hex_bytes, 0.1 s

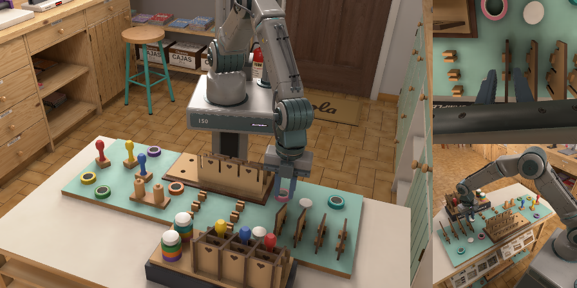R 171 676 805, -1 100 0, 96 1 -27, 24. Base. Camera 1592, 0 55 83, 100 0 0

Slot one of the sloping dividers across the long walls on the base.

7FA80280E7ED81481CC90800800800
